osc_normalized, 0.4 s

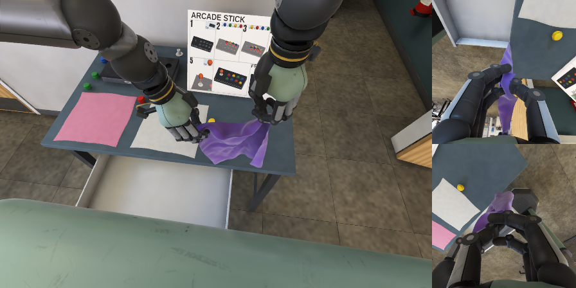R 412 -59 1120, 0 1 -100, -64 -77 -1, 0, tips 0 -7 143, 23 -14 125, 0 10 146, -23 -14 125. L 399 96 1031, 0 -40 -92, 100 2 0, 0, tips 0 7 145, 23 3 143, 0 -9 150, -23 4 144. Base. Head 8 60. Camera 121 10 1475, 49 7 -87, 14 -99 0

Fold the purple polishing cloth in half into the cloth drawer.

[-0.032, 0.063, -0.060, -0.005, 0.002, -0.235, 1.00, 0.000, 0.000, 0.000, 0.000, 0.000, 0.000, 0.000, 0.000, 0.000, 0.000, 0.000, 0.000, -0.017, 0.127, 0.043, 0.099, 0.018, -0.039, 1.00, 0.000, 0.000, 0.000, 0.000, 0.000, 0.000, 0.000, 0.000, 0.000, 0.000, 0.000, 0.000, 0.000, 0.000, 0.000, 0.000, 0.000]
